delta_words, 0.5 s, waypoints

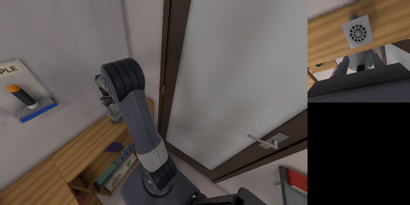R -270 523 480, 0 100 1, 60 -1 80, 60. Base. Camera 700, 0 70 72, 100 0 0

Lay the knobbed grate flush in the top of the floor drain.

done
